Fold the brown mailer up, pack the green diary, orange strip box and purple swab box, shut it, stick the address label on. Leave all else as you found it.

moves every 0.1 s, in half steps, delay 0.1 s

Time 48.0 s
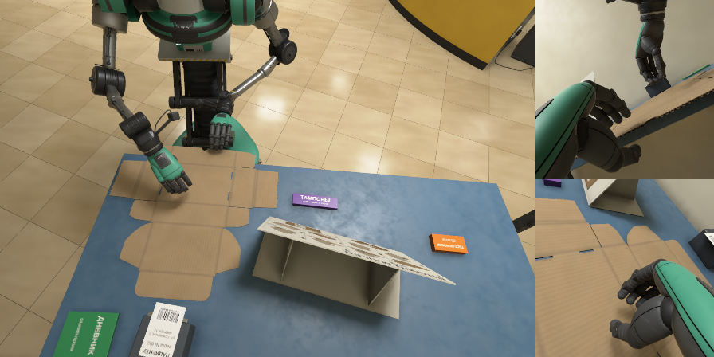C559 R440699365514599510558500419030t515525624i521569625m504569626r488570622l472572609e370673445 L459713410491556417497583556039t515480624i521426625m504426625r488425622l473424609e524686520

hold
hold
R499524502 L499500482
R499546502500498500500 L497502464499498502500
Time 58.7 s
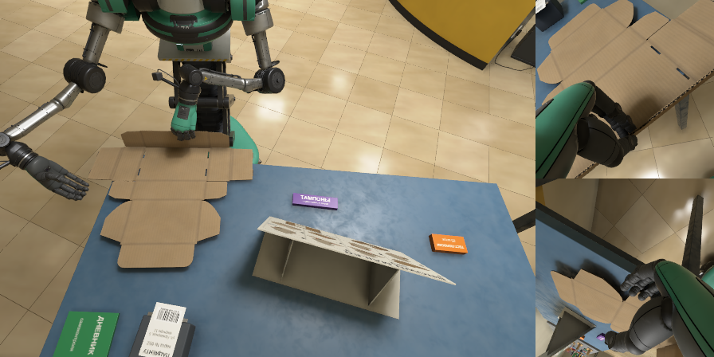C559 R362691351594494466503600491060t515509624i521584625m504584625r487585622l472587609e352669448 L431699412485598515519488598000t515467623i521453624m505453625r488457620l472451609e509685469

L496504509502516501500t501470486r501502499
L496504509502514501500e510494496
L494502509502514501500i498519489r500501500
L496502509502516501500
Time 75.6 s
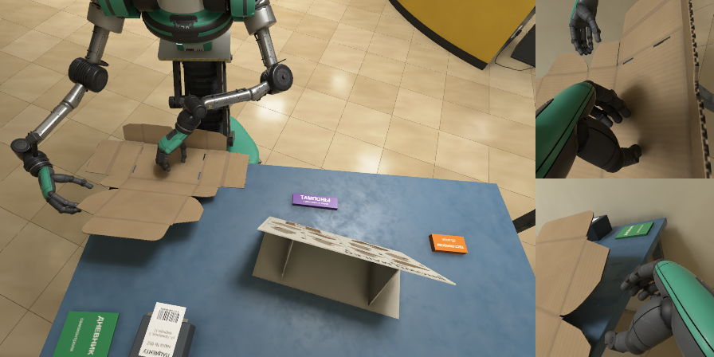C559 R363704352584554495501489401060t515509624i521584625m504584625r488585622l472587609e349675457 L427709389505596473590507542040t515480624i521425626m504426625r487425622l472423609e515676459

R546518499502498501500
R552516504503496497500 Lt512506501
R543506511505496493500
R533492520509498484500 Lt512506501
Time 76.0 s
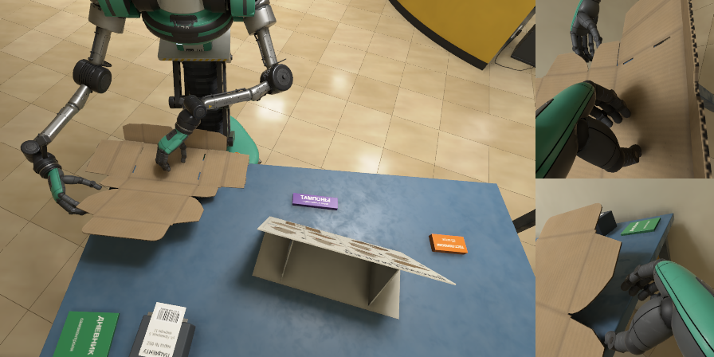C559 R372706353585553497502490401060t515509624i521584625m504584625r488585622l472587609e352678459 L427709389505596473590507542040t515480624i521425626m504426625r487425622l472423609e515676459

R527482528512498477500
R528480526516500476500t501499500
R530484521523500481500
R533488515528500485500 Lt512505501
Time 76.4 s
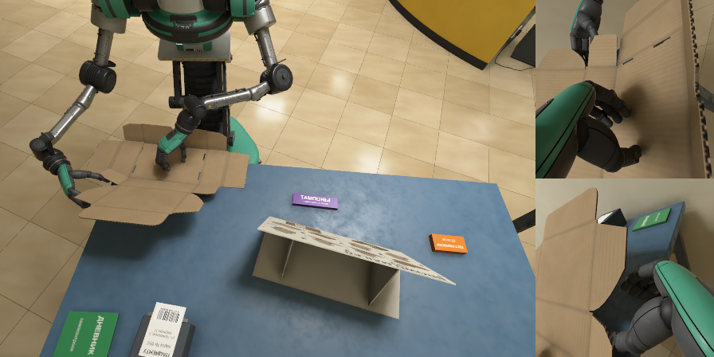C559 R378702359591540502502500400059t514510624i521584625m504584625r488585622l472587609e353682463 L427709390505596473590507542040t515481624i521425626m504426625r487425622l472423609e515676459

R536494508529498488500 Lt511505501
R539496499528492490500t503499500
R538496492526488489500
R525498493516492493500
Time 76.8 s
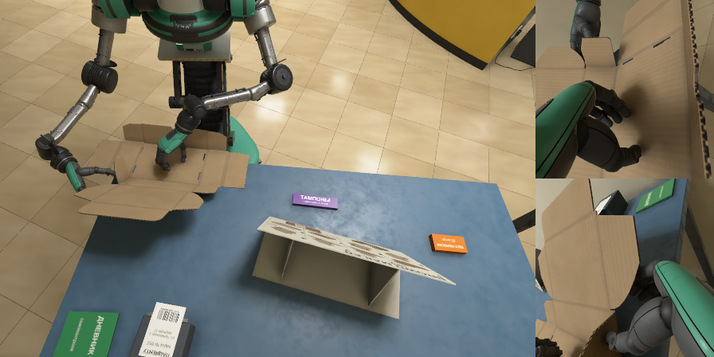C559 R386700360594531513507519402060t514509624i521584625m504584625r488585622l472587609e354680459 L427709390505596473590507542040t514481624i521425626m504426625r487425622l472423609e515676459

Rt503500500
hold
Lt510506501
R502502501500500500500t500503500i500497500m500497500r500497500l500498500
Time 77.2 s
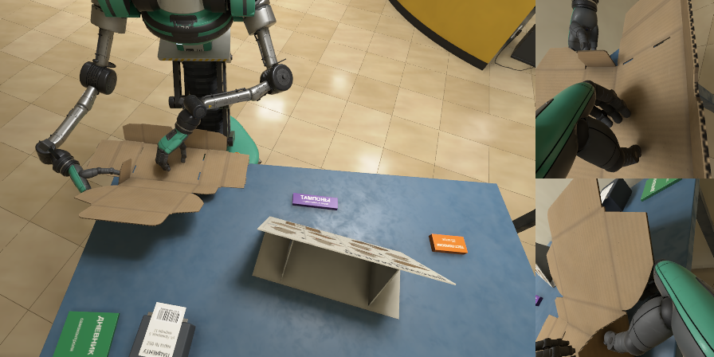C559 R388700360595528516510524403061t516509624i521584625m504584625r488585622l472587609e355680458 L427709390505596473590507542040t514481624i521425626m504426625r487425622l472423609e515676459

R508506516489498500500t499509500i500492500m500492500r500492500l500492500
R514508534476498501500t499512500i500488500m500488500r500488500l500489500
R518510542473502502500t499512500i500499500m500488500r500488500l500490500
R516508541478504502500t499510500i500505500m500488500r500488500l500489500
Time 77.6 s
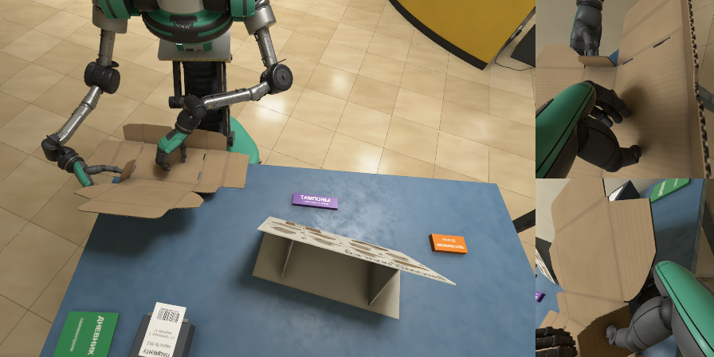C559 R389701365594530514510513401042t516518624i521575626m504574625r488575622l473577609e355683463 L427709390505596473590507542040t514481624i521425626m504426625r487425622l472423609e515676459

R514508534488506504500t499502500m500495500r500494500l500491500
R515506526498510504500t500494500m500495500r500495500l500496500 Lt510505501
R516504519505514504500t500504499i500494499m500500499r500501500l500501500
R517504516509514504500
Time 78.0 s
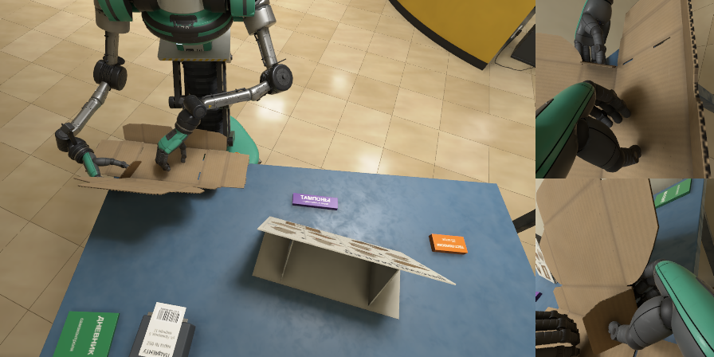C559 R393702372594534505502507400038t515521624i521580625m504568626r488566622l473569610e357690477 L427709390505596473590507542040t514481624i521425626m504426625r487425622l472423609e515676459

R520504510507510503500t501509499i500494500 Lt510505500
R519502506506506502500t502506499i500496500m500495499l500499500
R520502504502504501500t501505499i500495500m500493499r500499500
R520500504496500500500t501505499i500494499m500492498r500498500l500498500
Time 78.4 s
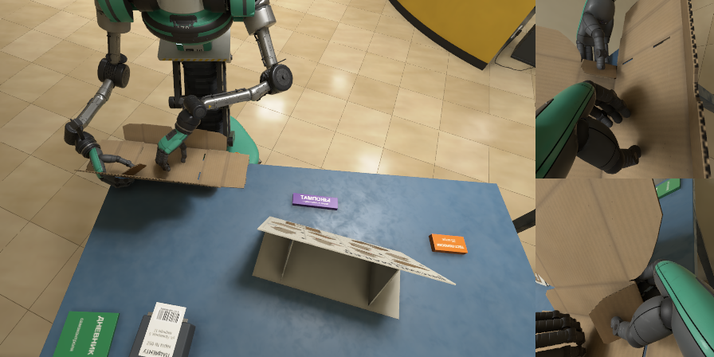C559 R396702374593536500496511401027t515529623i521574625m504568625r488567622l473569610e358692481 L427710390505596473590507542041t514481624i521425626m504426625r487425622l472423609e515676459

R521500502494498500500t501506499i500494499m500492498 Lt510504501
R519500501t501506499m500492498r500498500l500498500
R513500501498498499500t501506499i500496500r500498500l500498500 Lt510503502
Rt500506499i500496500m501492499r500498500l500498500
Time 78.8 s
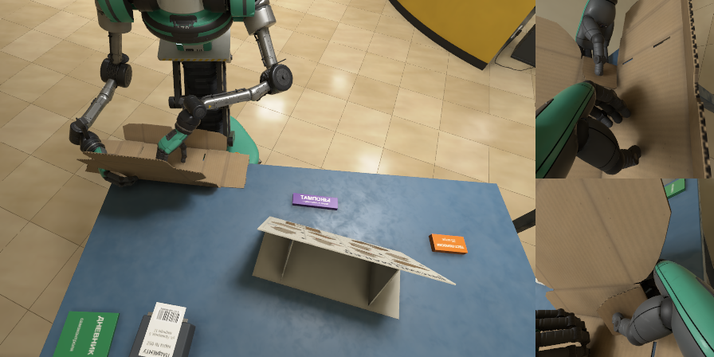C559 R398702374593536500497507400017t516535622i521569624m504564624r488565622l473567610e359692482 L427710390505596473590507542041t514481624i521425626m504426625r487425622l472423609e515676459

Rt500507498i500495499m501491498r500498500l500497500
Rt500508498i500494499m501491498r500497500 Lt510503501
Rt501508498i500494499m500490497r500497500l500497500 Lt510503501
Rr500497500
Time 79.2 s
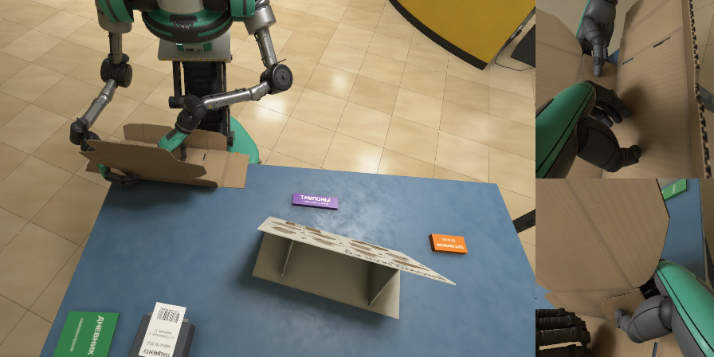C559 R399702374593536500497507400006t515541621i521563624m504559624r488561622l473564610e359692482 L427710390505596473590507542040t514481624i521425626m504426625r487425622l472423609e515676459

Rm500494499r500497500l500497500
R504502500t500500501i500500501m500496499
Rt500499501i500501501m500497500
R502502501t500499500i500500499m500499500r500501500l500501500
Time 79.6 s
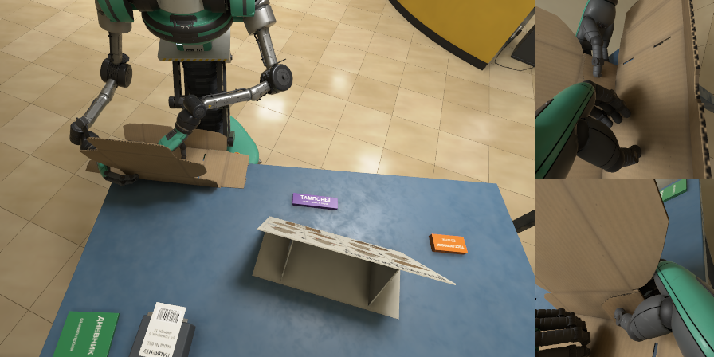C559 R398702374593536500497507400006t515540622i521563625m504559625r488559622l473561610e359692482 L427710390505596473590507542040t514481624i521425626m504426625r487425622l472423609e515676459

R499502502t500500499i500500499m500500499r500502500l500502500
R497502503t500500499i500501499m500501499r500503500l500503500
R495502502t500499500i500501500m500501499r500503500l500503500 Lt509503501
R491502501t500498500i500501500m500501499r500503500l500504500
